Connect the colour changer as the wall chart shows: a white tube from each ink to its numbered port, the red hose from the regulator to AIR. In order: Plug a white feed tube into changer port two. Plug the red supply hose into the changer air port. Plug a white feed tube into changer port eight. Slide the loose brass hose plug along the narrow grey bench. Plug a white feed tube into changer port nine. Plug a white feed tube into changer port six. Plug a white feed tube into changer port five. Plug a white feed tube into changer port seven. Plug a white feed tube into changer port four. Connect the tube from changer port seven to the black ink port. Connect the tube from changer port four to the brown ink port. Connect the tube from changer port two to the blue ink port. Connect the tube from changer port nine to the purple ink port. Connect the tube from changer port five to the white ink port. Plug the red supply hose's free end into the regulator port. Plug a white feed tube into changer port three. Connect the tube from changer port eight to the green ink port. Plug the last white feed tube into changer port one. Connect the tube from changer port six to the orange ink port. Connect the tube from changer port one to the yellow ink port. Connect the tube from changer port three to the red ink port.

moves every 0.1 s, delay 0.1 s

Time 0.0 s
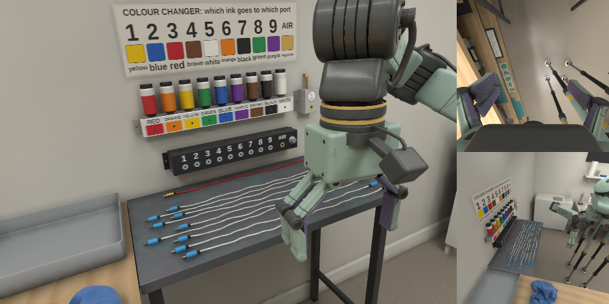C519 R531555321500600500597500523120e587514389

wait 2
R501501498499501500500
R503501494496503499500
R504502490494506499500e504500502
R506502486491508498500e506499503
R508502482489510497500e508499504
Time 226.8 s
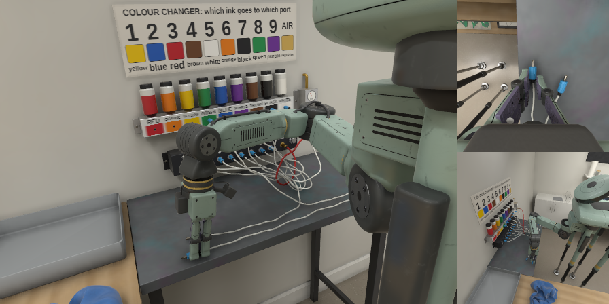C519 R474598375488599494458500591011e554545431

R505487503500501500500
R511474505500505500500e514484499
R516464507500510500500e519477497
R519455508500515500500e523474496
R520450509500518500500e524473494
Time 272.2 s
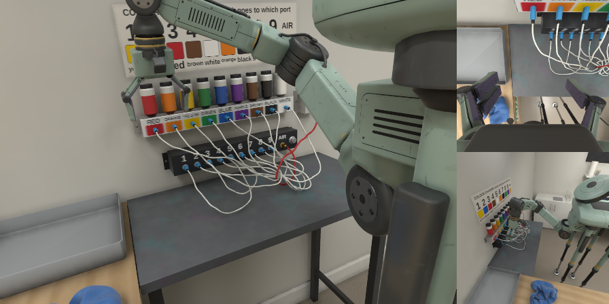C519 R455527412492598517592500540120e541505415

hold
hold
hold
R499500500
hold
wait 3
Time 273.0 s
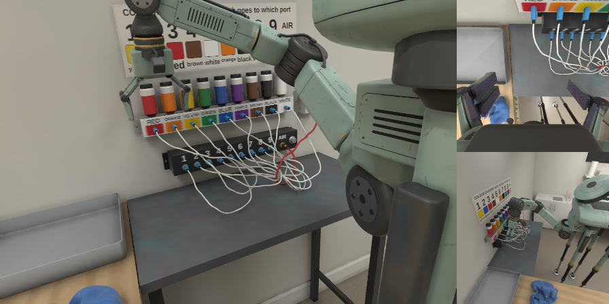C519 R454527412492598516592500540119e540505415

hold
hold
hold
hold
hold
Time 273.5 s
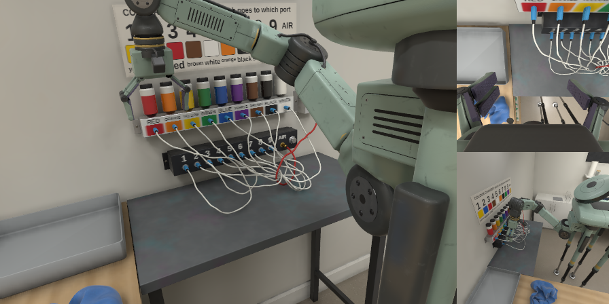C519 R454527412492598517592500540119e540505415

done
